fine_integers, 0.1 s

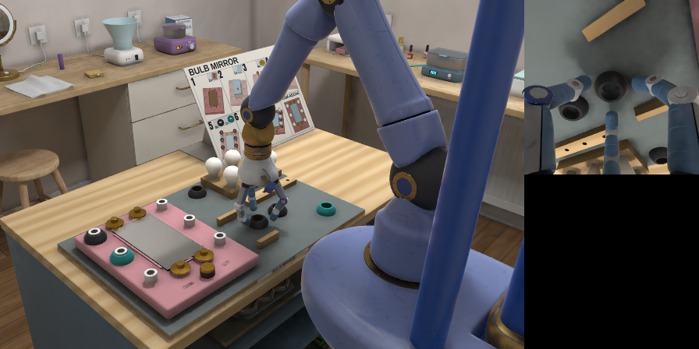R 429 -13 42, -1 0 -100, 86 51 -1, 56, tips 0 -36 146, 31 18 146, -31 18 146. Base. Camera -315 753 696, 61 -64 -46, -72 -69 1
42906,-1278,4194,-15535,-27240,59,5571,0,-3588,14641,3117,1822,14643,-3070,1799,14624,0,0,0

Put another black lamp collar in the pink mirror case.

42889,-1385,2722,-15543,-27235,47,4712,0,-3114,14641,2742,1636,14643,-2695,1613,14625,8,9,1
